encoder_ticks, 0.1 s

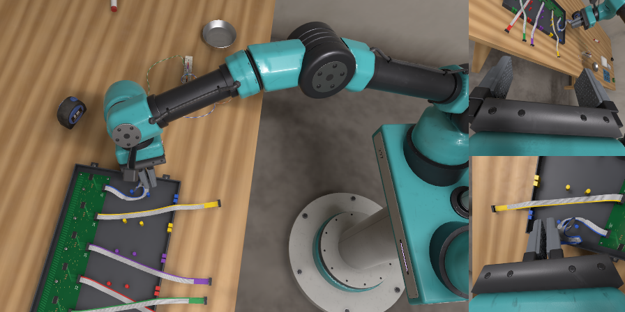R joints -10 64 47 13 77 90, 783 -68 109, -16 52 -84, 98 16 -9, 5. L joints 21 0 127 81 33 88, 460 312 271, 77 -47 -44, -22 -83 52, 94. Camera 712 246 1010, -13 -37 -92, -99 8 10
1935,2779,2578,2198,2923,3070,5,2283,2051,3493,2972,2429,3047,94

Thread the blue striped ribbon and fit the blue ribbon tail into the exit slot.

1950,2794,2557,2149,2982,2989,4,2283,2051,3493,2972,2429,3047,94
